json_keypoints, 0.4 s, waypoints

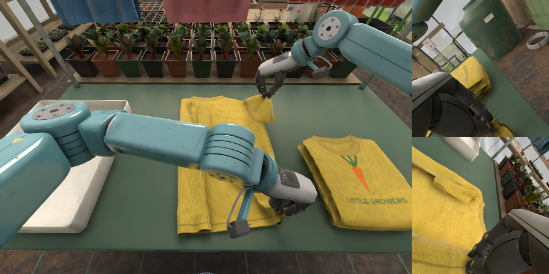R 664 -192 96, 8 -7 -99, 43 90 -2, 0, tips 16 38 125, 21 49 125, 7 49 125. L 319 -166 57, -5 -16 -99, -5 99 -16, 0, tips 16 -38 125, 21 -52 126, 5 -46 125. Base. Head 0 50. Camera 198 0 436, 64 0 -77, 0 -100 0
{"right": {"points": [654.4, -183.7, 215.4, 659.8, -200.5, 96.3, 668.5, -182.5, 95.9], "thumb": [15.8, 38.0, 124.8], "index": [21.4, 48.6, 125.1], "middle": [7.0, 49.1, 124.8]}, "left": {"points": [324.2, -147.1, 175.4, 318.1, -156.6, 55.5, 319.0, -176.3, 58.7], "thumb": [15.9, -38.3, 125.1], "index": [21.4, -52.0, 125.9], "middle": [4.5, -46.1, 124.9]}, "base": [0.0, 0.0, 0.000], "head": [0.000, 0.874]}

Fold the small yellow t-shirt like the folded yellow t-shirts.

{"right": {"points": [645.4, -130.8, 241.7, 656.6, -152.4, 123.7, 665.3, -134.4, 123.0], "thumb": [19.7, 72.3, 108.0], "index": [18.3, 26.5, 114.0], "middle": [5.3, 40.5, 119.8]}, "left": {"points": [324.7, -139.4, 177.1, 318.0, -151.7, 57.4, 318.8, -171.5, 61.1], "thumb": [19.1, -73.8, 107.4], "index": [18.6, -29.1, 114.2], "middle": [5.5, -36.3, 118.8]}, "base": [-0.1, -0.2, 0.000], "head": [0.000, 0.872]}
